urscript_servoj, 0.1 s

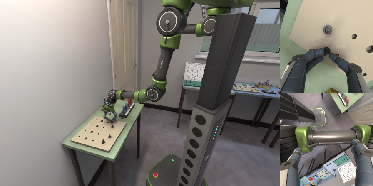R joints 3 81 130 2 110 -1, 250 -231 1642, 0 0 -100, 100 0 0, 126, tips 0 -75 146, 12 74 147, -12 74 147. L joints 21 3 76 -27 -56 -127, 459 401 867, -5 -10 -99, 44 89 -11, 14, tips 0 16 145, 12 -15 147, -12 -15 146. Torso joints 833. Base. Camera -365 775 1537, 70 -57 -43, -63 -78 2
servoj([0.0465, 1.4073, 2.2629, 0.0315, 1.9156, -0.0250]) # right
rq_move(0) # right
set_thumb([0.000, -0.075, 0.146]) # right
set_index([0.012, 0.074, 0.147]) # right
set_middle([-0.012, 0.074, 0.147]) # right
servoj([0.3739, 0.0451, 1.3296, -0.4640, -0.9708, -2.2144]) # left
rq_move(227) # left
set_thumb([0.000, 0.016, 0.145]) # left
set_index([0.012, -0.015, 0.147]) # left
set_middle([-0.012, -0.015, 0.146]) # left
set_torso([0.833])
set_base([0.000, 0.000, 0.0000])

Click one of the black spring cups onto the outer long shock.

servoj([0.0468, 1.4077, 2.2635, 0.0317, 1.9147, -0.0251]) # right
servoj([0.3752, 0.0462, 1.3224, -0.4658, -0.9627, -2.2114]) # left
rq_move(243) # left
set_thumb([0.000, 0.013, 0.145]) # left
set_index([0.012, -0.010, 0.147]) # left
set_middle([-0.012, -0.011, 0.146]) # left
set_base([0.000, 0.000, -0.0002])
